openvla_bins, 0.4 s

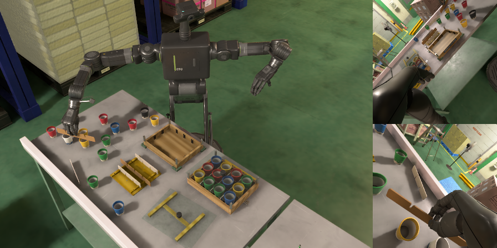R -599 47 1939, 1 80 60, -31 57 -76, 0, tips 15 41 124, 23 55 125, 6 55 125, -10 43 56, -22 42 51. L 398 -192 1919, 4 75 66, 86 -36 35, 96, tips 15 12 123, 21 -106 124, 4 -106 125, -13 -107 122, -28 -104 102. Base. Camera 2265, -4 -75 -66

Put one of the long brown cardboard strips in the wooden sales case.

202 116 127 128 112 114 0 128 128 128 128 128 128 128 128 128 128 128 128 128 128 128 128 128 128 128 128 128 255 128 128 128 128 128 128 128 128 128 128 128 128 128 128 128 128 128 128
